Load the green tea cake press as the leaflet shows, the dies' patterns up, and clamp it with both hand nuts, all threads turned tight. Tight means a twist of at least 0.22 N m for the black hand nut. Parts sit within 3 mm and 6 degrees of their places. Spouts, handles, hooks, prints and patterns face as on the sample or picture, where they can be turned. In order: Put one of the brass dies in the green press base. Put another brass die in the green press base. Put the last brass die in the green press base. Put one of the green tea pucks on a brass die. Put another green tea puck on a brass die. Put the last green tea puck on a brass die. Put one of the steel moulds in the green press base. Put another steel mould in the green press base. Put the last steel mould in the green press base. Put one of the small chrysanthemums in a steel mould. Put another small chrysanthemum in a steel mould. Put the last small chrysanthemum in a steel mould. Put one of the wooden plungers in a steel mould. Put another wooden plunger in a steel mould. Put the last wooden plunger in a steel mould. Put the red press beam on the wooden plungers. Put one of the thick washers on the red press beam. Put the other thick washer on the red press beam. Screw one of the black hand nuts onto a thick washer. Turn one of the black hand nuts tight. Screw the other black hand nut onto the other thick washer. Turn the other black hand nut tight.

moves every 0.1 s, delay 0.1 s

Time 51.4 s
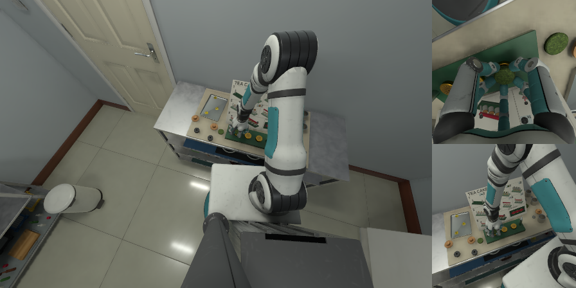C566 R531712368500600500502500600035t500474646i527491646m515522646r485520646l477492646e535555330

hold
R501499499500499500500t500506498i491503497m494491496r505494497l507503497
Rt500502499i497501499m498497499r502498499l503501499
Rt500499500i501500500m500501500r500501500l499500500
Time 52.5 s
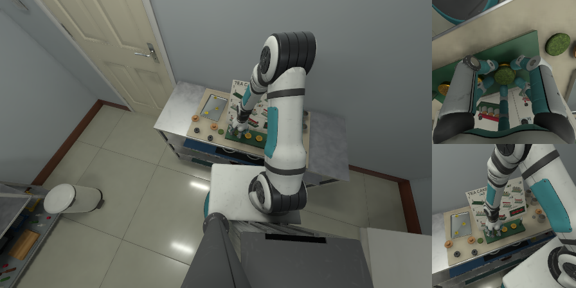C566 R531712368500600500502500600049t500467646i533489647m519527647r481526647l470490647e535555330

R501485498m501501500
R500471497500502501500t500498500i501500500m501501500r499502500l498499500
R499458492500505501500i501500500m501501500
R496453487500507500500
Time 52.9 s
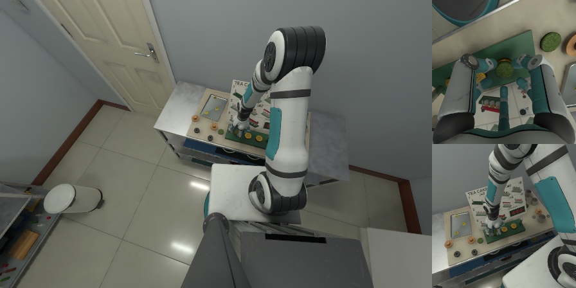C566 R530701366500600500505500600054t500465646i534489647m520528647r479528647l467489647e536546322

R486454488500508500500l499500500
R475460492500509500500
R462475501499509500500
R453491509499509500500
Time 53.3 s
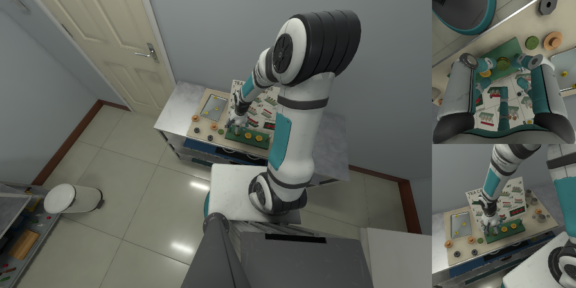C566 R523686364500600501516499599055t500464646i534489647m521529647r479529647l466489647e534537311

R451505515499509500500
R454514516500509501500
R468528514500508501500
R484539511501508501500
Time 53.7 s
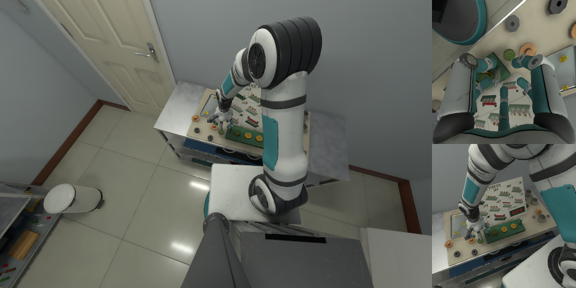C566 R501691370501600499530500595055t500464646i534489647m521529647r479529647l466489647e522544317

R499541508501508501500
R506536504501507501500
R507528501500505501500
R505519500500503500500
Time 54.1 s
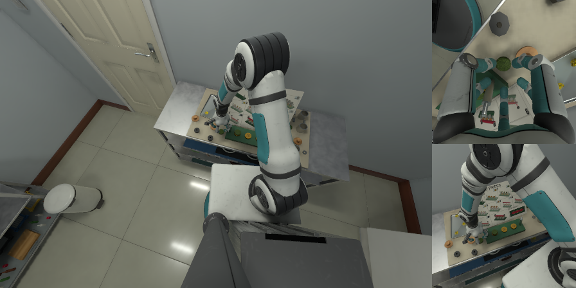C566 R501706373500600500539500592055t500464646i534489647m521529647r479529647l466489647e519553325

R503509500
R501503499
hold
hold
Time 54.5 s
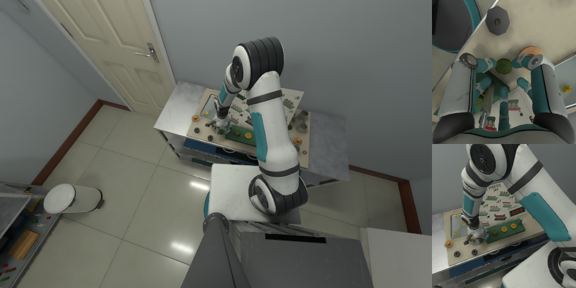C566 R502710373500600500541500591055t500464646i534489647m521529647r479529647l466489647e518557328

hold
R501511499i499500500m499499500r501499500l501500500
R501523498t500504499i494502498m497495498r504495498l506502498
R501525498t500501500i499500500m499499500r501499500l502500500
R501518499t500504500i497501500m498497500r502497500l504501500
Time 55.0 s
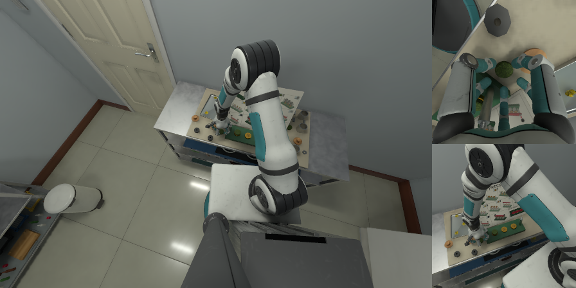C566 R502717373500600499541500591050t500466646i532490646m519527646r481526646l469490646e517563332

R501509499t500503501i497501501m498497501r502497501l502501501
Rt500504500l500502501
Rt500504500i496501500m497496500r503496500l500502502
Rt500505500i495501500m497496500r503496500l500502502
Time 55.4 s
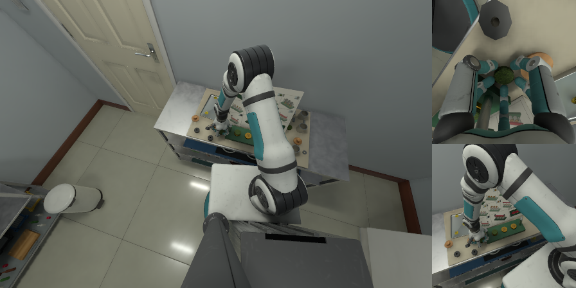C566 R502719373501600499541501591045t500469647i529491647m518524647r483524647l475490645e516564333

Ri495502500m497496500r503496500l501502502
R501503498502499502500t500504500i495502500m497496500r503496500l497501501
Rt500501500i499500500m499499500r501499500l498502501
R502503498501500501500t500503498i495502497m496495497r504495497l503503498
